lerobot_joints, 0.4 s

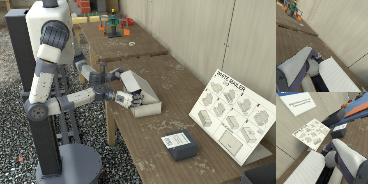R joints -25 12 -16 120 -62 -37 144, 465 -205 127, 87 37 -31, 41 -91 6, 0, tips 17 39 124, 21 53 126, 6 51 125, -12 47 121, -27 49 109. L joints 10 12 -71 104 -66 -100 162, 441 36 126, 93 -19 -31, -22 -97 -6, 0, tips 17 -40 124, 21 -54 126, 5 -52 125, -12 -47 121, -28 -49 110. Torso joints 763. Base. Camera 227 -1377 883, 16 84 -52, 98 -18 1
{"right_j1.pos": -24.9, "right_j2.pos": 11.9, "right_j3.pos": -15.6, "right_j4.pos": 119.9, "right_j5.pos": -61.5, "right_j6.pos": -37.2, "right_j7.pos": 144.4, "right_grip.pos": 0, "right_thumb_x.pos": 16.6, "right_thumb_y.pos": 38.9, "right_thumb_z.pos": 124.3, "right_index_x.pos": 21.3, "right_index_y.pos": 52.5, "right_index_z.pos": 126.3, "right_middle_x.pos": 5.6, "right_middle_y.pos": 50.9, "right_middle_z.pos": 125.1, "right_ring_x.pos": -11.9, "right_ring_y.pos": 46.6, "right_ring_z.pos": 120.8, "right_little_x.pos": -27.2, "right_little_y.pos": 49.2, "right_little_z.pos": 109.3, "left_j1.pos": 9.5, "left_j2.pos": 11.9, "left_j3.pos": -71.1, "left_j4.pos": 104.2, "left_j5.pos": -65.6, "left_j6.pos": -99.7, "left_j7.pos": 162.3, "left_grip.pos": 0, "left_thumb_x.pos": 16.8, "left_thumb_y.pos": -40.1, "left_thumb_z.pos": 123.6, "left_index_x.pos": 20.8, "left_index_y.pos": -53.9, "left_index_z.pos": 125.7, "left_middle_x.pos": 4.7, "left_middle_y.pos": -51.9, "left_middle_z.pos": 125.0, "left_ring_x.pos": -11.9, "left_ring_y.pos": -47.4, "left_ring_z.pos": 120.8, "left_little_x.pos": -27.5, "left_little_y.pos": -49.2, "left_little_z.pos": 109.6, "t1.pos": 762.8, "forward.pos": 0.0, "left.pos": 0.0, "turn_left.pos": 0.0}

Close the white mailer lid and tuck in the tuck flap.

{"right_j1.pos": -24.6, "right_j2.pos": 12.4, "right_j3.pos": -16.6, "right_j4.pos": 118.8, "right_j5.pos": -62.2, "right_j6.pos": -37.3, "right_j7.pos": 145.6, "right_grip.pos": 0, "right_thumb_x.pos": 18.9, "right_thumb_y.pos": 71.0, "right_thumb_z.pos": 108.2, "right_index_x.pos": 19.1, "right_index_y.pos": 29.0, "right_index_z.pos": 115.2, "right_middle_x.pos": 4.6, "right_middle_y.pos": 40.9, "right_middle_z.pos": 119.1, "right_ring_x.pos": -11.9, "right_ring_y.pos": 45.7, "right_ring_z.pos": 119.8, "right_little_x.pos": -27.1, "right_little_y.pos": 49.2, "right_little_z.pos": 109.3, "left_j1.pos": 9.4, "left_j2.pos": 11.8, "left_j3.pos": -71.3, "left_j4.pos": 103.4, "left_j5.pos": -65.1, "left_j6.pos": -99.0, "left_j7.pos": 162.4, "left_grip.pos": 0, "left_thumb_x.pos": 16.7, "left_thumb_y.pos": -68.8, "left_thumb_z.pos": 109.5, "left_index_x.pos": 19.8, "left_index_y.pos": -35.9, "left_index_z.pos": 116.7, "left_middle_x.pos": 4.8, "left_middle_y.pos": -43.6, "left_middle_z.pos": 120.2, "left_ring_x.pos": -11.3, "left_ring_y.pos": -45.2, "left_ring_z.pos": 119.6, "left_little_x.pos": -27.6, "left_little_y.pos": -49.1, "left_little_z.pos": 109.6, "t1.pos": 762.1, "forward.pos": 0.0, "left.pos": 0.1, "turn_left.pos": 0.0}
